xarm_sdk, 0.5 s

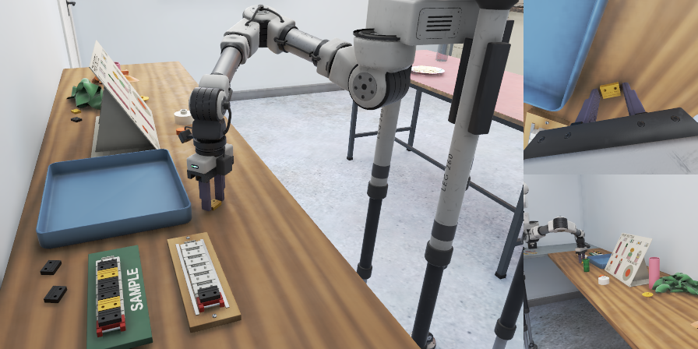R 621 16 16, 0 1 -100, -66 -75 0, 41. Base. Camera 696 867 501, -19 -87 -44, -98 21 0
arm.set_servo_cartesian([621.0, 16.5, 16.3, -179.8, 0.2, -41.5])
arm.set_gripper_position(320)
base.move(0.0, 0.0, 0.0)

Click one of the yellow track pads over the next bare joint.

arm.set_servo_cartesian([621.0, 16.5, 27.3, -179.8, 0.2, -41.0])
arm.set_gripper_position(2)
base.move(0.0, -0.2, 0.0)
